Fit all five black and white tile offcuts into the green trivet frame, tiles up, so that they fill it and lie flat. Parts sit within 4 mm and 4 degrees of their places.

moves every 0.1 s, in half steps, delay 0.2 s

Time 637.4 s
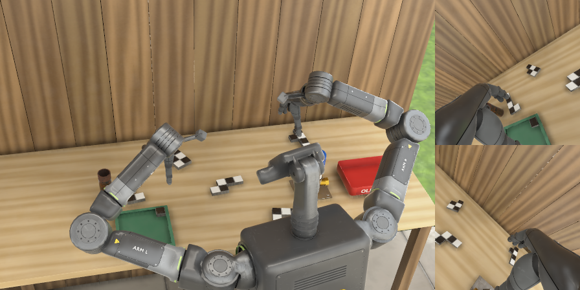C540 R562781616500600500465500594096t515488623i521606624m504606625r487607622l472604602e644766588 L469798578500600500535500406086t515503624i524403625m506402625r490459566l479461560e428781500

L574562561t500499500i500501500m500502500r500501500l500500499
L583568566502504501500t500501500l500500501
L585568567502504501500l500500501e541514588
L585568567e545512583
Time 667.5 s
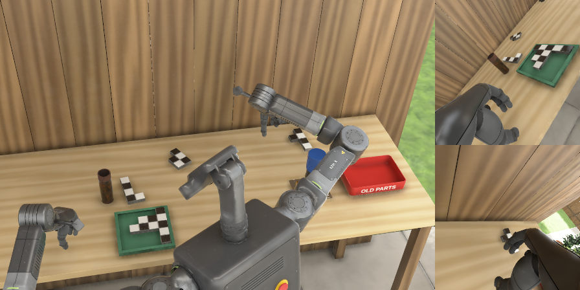C540 R557820656500600499564501577052t515513624i524580625m506581625r490540566l479539559e607791597 L399825533500600500484500401037t515480625i523427625m507428625r490460566l479461559e395797434

R582542549501542498500e502504501
R581542550501542498500
R579544549500542500500
R571546543501540498500
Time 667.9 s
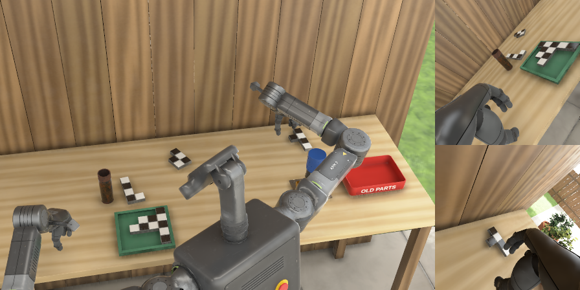C540 R573827666500600500583500556052t515513624i524580625m506581625r490540566l479539559e608792597 L397825532501600500485500401037t515480625i523427625m507428625r490460566l479461559e395797434

R561546536503536500500 L500502497
R546546526503530500500
R534542519501522498500
R518534510500514500500
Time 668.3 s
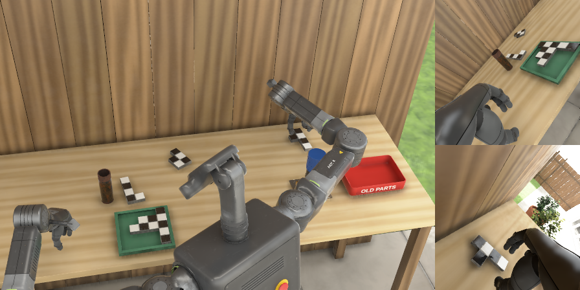C540 R584835673500600500593500536052t515513624i524580625m506581625r490540566l479539559e606793599 L397825532500600500484500401037t515480625i523427625m507428625r490460566l479461559e395797434

R507524504
R501514498
R500504497501500498500
hold
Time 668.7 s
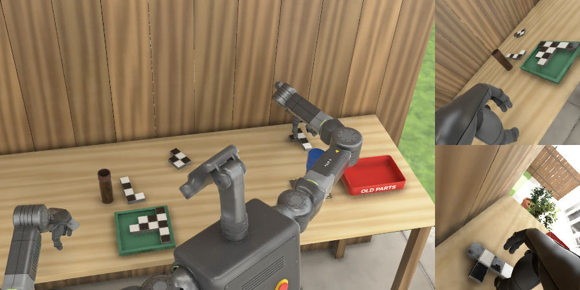C540 R588841675500600500596501528052t515513624i524580625m506581625r490540566l479539559e604793600 L397825532500600500484500401037t515480625i523427625m507428625r490460566l479461559e395797434

R500500497
hold
hold
hold
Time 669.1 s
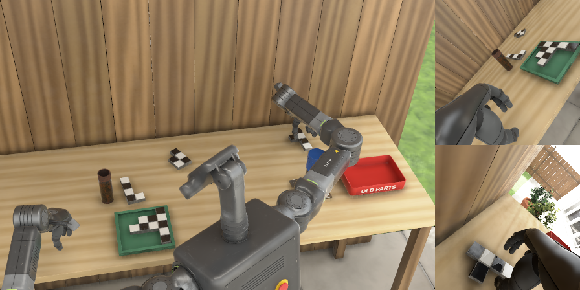C540 R588842675500600500596500528052t515513624i524580625m506581625r490540566l479539559e604793600 L397825532500600500484500401037t515480625i523427625m507428625r490460566l479461559e395797434

R501500496
hold
hold
R500500497
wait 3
Re500488500
Re500480500
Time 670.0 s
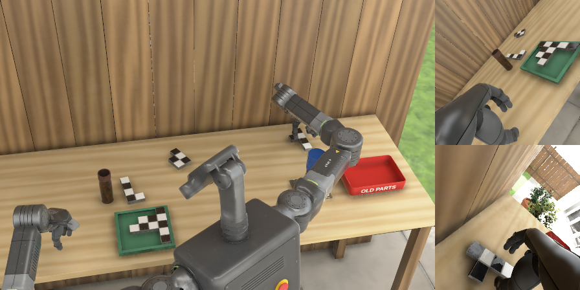C540 R588842675500600500596500528052t515513624i524580625m506581625r490540566l479539559e605793600 L397825532500600500484500401037t515480625i523427625m507428625r490460566l479461559e395797434

hold
Re497478500 Le497500503
hold
R498498499e497474500 Le499500502
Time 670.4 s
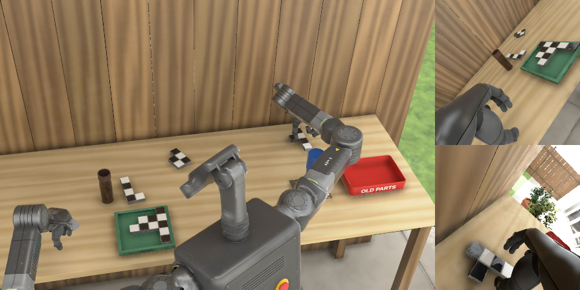C540 R588842675500600500596500528052t515513624i524580625m506581625r490540566l479539559e604790600 L397825532500600500484500401037t515480625i523427625m507428625r490460566l479461559e396796434

Re494476498
Re493470499
Re494472498
Re493470499
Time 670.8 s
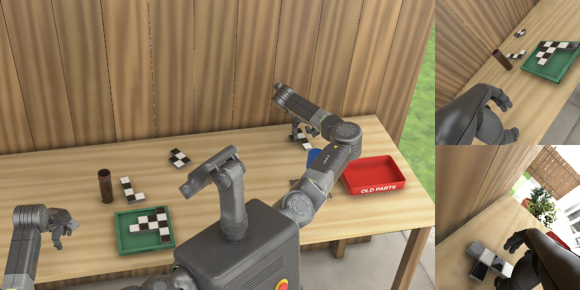C540 R587841675500600500596500528052t515513624i524580625m506581625r490540566l479539559e604786600 L397825532500600500484500401037t515480625i523427625m507428625r490460566l479461559e395796434

hold
Re497484497
hold
hold
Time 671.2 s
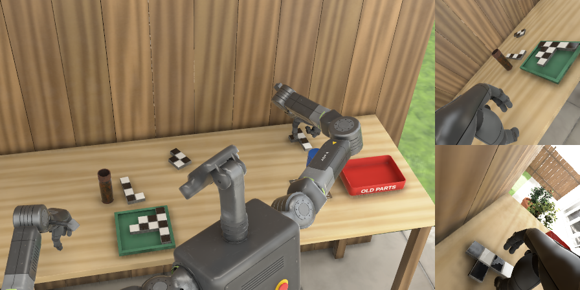C540 R588842675500600500596500528052t515513624i524580625m506581625r490540566l479539559e603782600 L397825532501600500484500401037t515480625i523427625m507428625r490460566l479461559e395796434

hold
hold
R502508501t500504500i500496500m500496500
R502516504t500505500i500495500m500495500
